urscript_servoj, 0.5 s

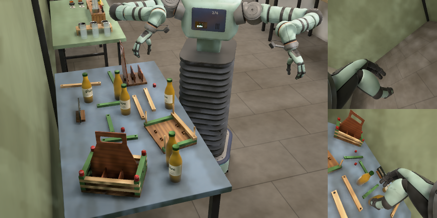R joints 74 71 -53 123 118 -143 161, 461 -266 287, 0 0 -100, 72 -70 0, 44, tips 13 11 104, 18 67 105, 4 67 105. L joints 46 91 -34 113 92 -104 114, 472 447 261, 0 0 -100, -70 -72 0, 34, tips 13 -16 104, 18 -63 106, 3 -63 105. Torso joints 277. Base. Camera 2025 230 1019, -81 -20 -54, -24 97 -1
servoj([1.2996, 1.2313, -0.9169, 2.1554, 2.0577, -2.4966, 2.8079]) # right
rq_move(117) # right
set_thumb([0.013, 0.011, 0.104]) # right
set_index([0.018, 0.067, 0.105]) # right
set_middle([0.004, 0.067, 0.105]) # right
servoj([0.7987, 1.5874, -0.5924, 1.9702, 1.6079, -1.8226, 1.9970]) # left
rq_move(146) # left
set_thumb([0.013, -0.016, 0.104]) # left
set_index([0.018, -0.063, 0.106]) # left
set_middle([0.003, -0.063, 0.105]) # left
set_torso([0.277])
set_base([0.000, 0.000, 0.0000])

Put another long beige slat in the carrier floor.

servoj([0.5539, 1.4283, -0.2861, 2.2401, 1.5968, -1.9533, 1.9433]) # right
set_index([0.018, 0.068, 0.105]) # right
set_middle([0.004, 0.068, 0.105]) # right
servoj([0.7990, 1.5886, -0.5914, 1.9691, 1.6092, -1.8222, 1.9952]) # left
set_thumb([0.013, -0.015, 0.104]) # left
set_base([0.000, 0.000, 0.0001])
